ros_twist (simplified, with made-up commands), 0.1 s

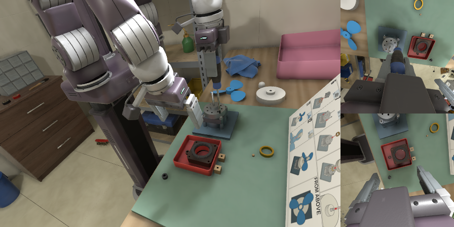R 380 -232 214, 3 26 -97, 99 -10 1, 94. L 423 -52 259, 0 0 -100, -4 -100 0, 29. Base. Camera 584 -545 497, -49 66 -57, 87 43 -24

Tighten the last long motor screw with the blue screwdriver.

right_twist: {linear: {x: 0.000, y: 0.000, z: 0.000}, angular: {x: 0.00, y: 0.00, z: 0.00}}
right_gripper: {position: 0.094}
left_twist: {linear: {x: 0.006, y: -0.013, z: -0.001}, angular: {x: -0.07, y: 0.00, z: 2.17}}
left_gripper: {position: 0.000}
cmd_vel: {linear: {x: 0.000, y: 0.000}, angular: {z: 0.00}}
